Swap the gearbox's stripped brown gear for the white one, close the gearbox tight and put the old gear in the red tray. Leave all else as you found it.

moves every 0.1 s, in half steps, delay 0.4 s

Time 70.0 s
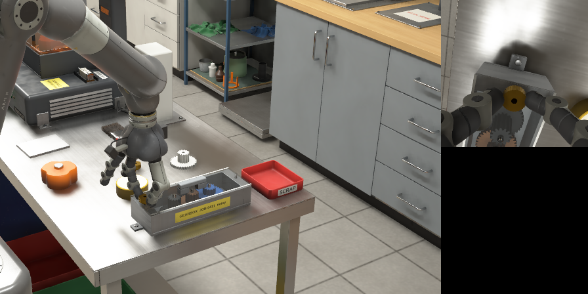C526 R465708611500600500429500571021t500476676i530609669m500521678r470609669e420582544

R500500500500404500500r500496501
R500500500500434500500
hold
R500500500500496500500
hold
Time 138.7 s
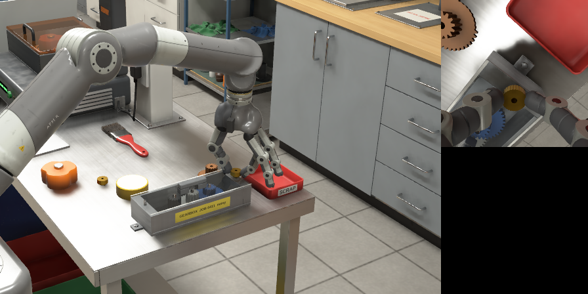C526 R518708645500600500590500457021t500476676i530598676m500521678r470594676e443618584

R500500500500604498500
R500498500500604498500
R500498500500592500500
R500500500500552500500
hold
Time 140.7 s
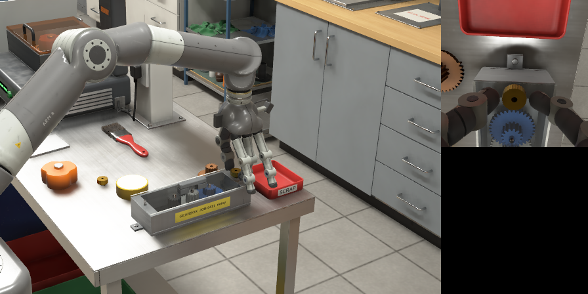C526 R517708645500600500563500422032t500471676i530610668m500526678r470609669e441619587

R500500498500396502500r500503497
R500500500500396500500
R500500500500396500500r500501499
R500500500500396500500
R500500500500396500500
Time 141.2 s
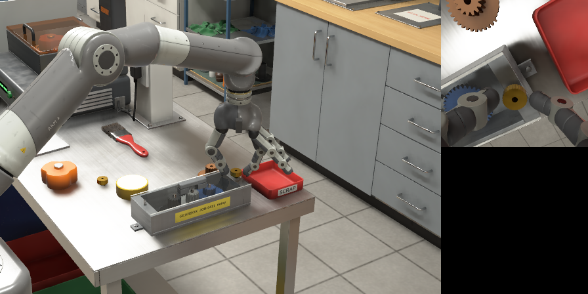C526 R517708645500600500599500513032t500471676i530624658m500527678r470623658e445617582

R500500498500398500500
R500500500500400500500
R500500500500400500500
R500500500500400500500
R500500500500400500500
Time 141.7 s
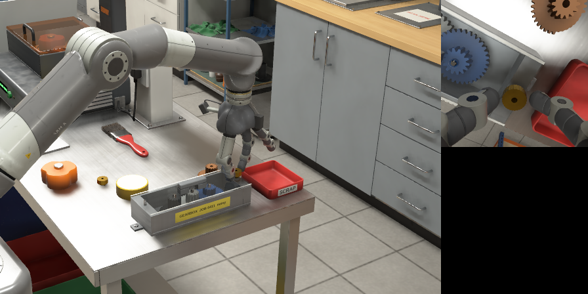C526 R517708645500600500551500586032t500471676i530624657m500527678r470625657e449617577

R500500500498400500500
R500500500498400500500
R500500500500402500500
R500500500500402500500
R502500500500400500500
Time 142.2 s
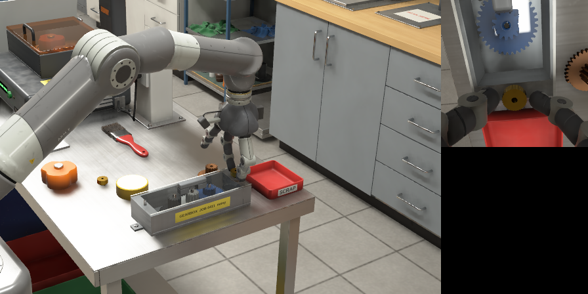C526 R517708645500600500450500586032t500471676i530624657m500527678r470625657e453617573

R500500500500416500500
R500498498500456500500
hold
R500500500500500500500
hold
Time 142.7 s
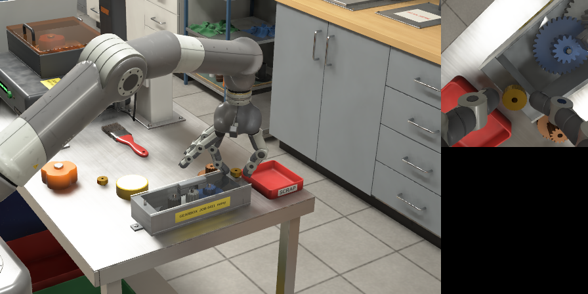C526 R518708645500600500400500510032t500471676i530624657m500527678r470625657e456618570

Rt500505500m500494500
hold
Rt500505500m500494500
Rt500505500m500499499
R500500500500504500500t500504499i500499501m500492497r500499501
R500500500500508500500t500508497i500495505m500484494r500494505
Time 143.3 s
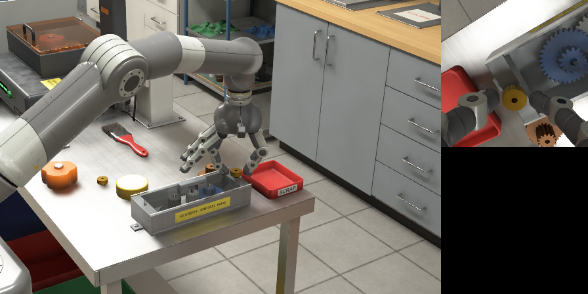C526 R517708645500600500400500498032t500471676i530624657m500527678r470625657e457619569

R500500500500524500500t500512495i500493506m500477491r500493506
R500500500500560500500t500512495i500492506r500492506
R500498500500588500500t500513496i500492506r500492506
R500498500500598500500i500492506r500492506
R500498500500600500500i500492505r500492505
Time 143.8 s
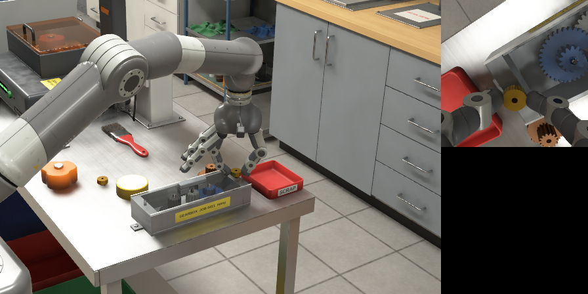C526 R517708645500600500400500500023t500476676i530624658m500522678r470624657e457619569

R500498500500600500500t500512495i500492505m500479492r500492505
R500498500500600500500i500492505r500492505
R500498500500600500500i500492505r500492505
R500498500500600500500i500492505r500492505
R500498498500602500500r500491504
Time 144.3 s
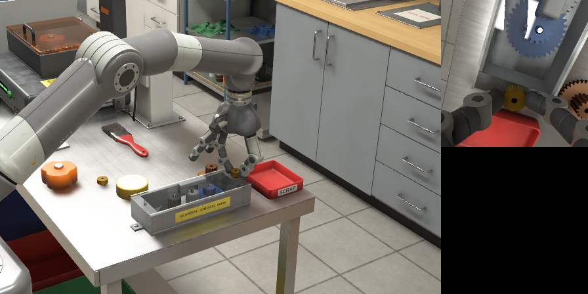C526 R517708645500600500430500571021t500477676i530611668m500521678r470611667e454618572

R500498498500600500500e491496507
R500498498500602498500
R500498498500604498500
R500498500500604500500
R500498500500604500500
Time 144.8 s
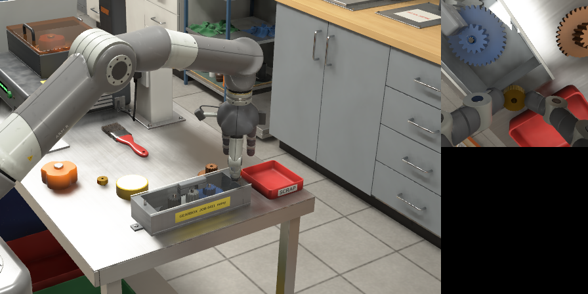C526 R517709645500600500519500598021t500477675i530599675m500521678r470599674e450617576

R500498498500606500500
R500498498500606500500
R500498498500606500500
R500498498500604500500
R500498500500604500500
